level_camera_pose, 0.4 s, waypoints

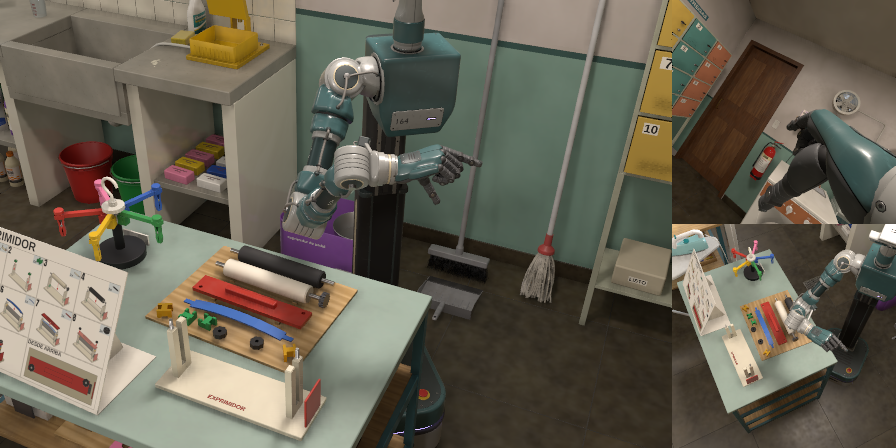R 259 767 1321, 76 64 8, 64 -76 -2, 72, tips 15 -12 123, 16 105 124, 6 43 74, -10 40 67, -21 39 59. Base. Camera 1171, 1 55 83, 100 -2 0
R565692580576564508564424498072t500500500i500500500m500500500r500500500l500500500 B500500500

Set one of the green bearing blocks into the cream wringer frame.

R537710569582557505549435443072
